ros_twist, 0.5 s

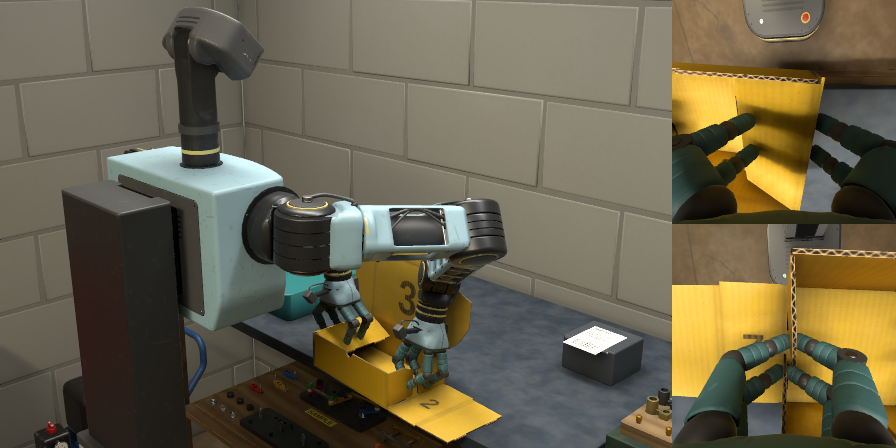R 425 -137 878, -24 1 -97, 3 100 0, 0, tips 19 1 125, 19 14 127, -19 7 123, -19 -7 125. L 424 73 906, 0 -11 -99, 4 99 -11, 51, tips 19 33 116, 19 -34 117, -19 -34 117, -19 33 116. Base. Camera -670 -1120 1669, 64 71 -30, 74 -67 -1

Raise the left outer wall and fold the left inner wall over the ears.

right_twist: {linear: {x: 0.000, y: 0.000, z: 0.000}, angular: {x: 0.00, y: 0.00, z: 0.00}}
right_gripper: {position: 0.000}
right_thumb: {thumb_x: 0.000, thumb_y: 0.000, thumb_z: 0.000}
right_index: {index_x: 0.000, index_y: 0.000, index_z: 0.000}
right_middle: {middle_x: 0.000, middle_y: 0.000, middle_z: 0.000}
right_ring: {ring_x: 0.000, ring_y: 0.000, ring_z: 0.000}
left_twist: {linear: {x: 0.001, y: 0.014, z: -0.056}, angular: {x: 0.19, y: -0.01, z: -0.01}}
left_gripper: {position: 0.044}
left_thumb: {thumb_x: -0.001, thumb_y: 0.007, thumb_z: 0.006}
left_index: {index_x: 0.000, index_y: 0.008, index_z: -0.009}
left_middle: {middle_x: 0.000, middle_y: -0.005, middle_z: 0.003}
left_ring: {ring_x: 0.000, ring_y: 0.001, ring_z: 0.002}
cmd_vel: {linear: {x: 0.000, y: 0.000}, angular: {z: 0.000}}
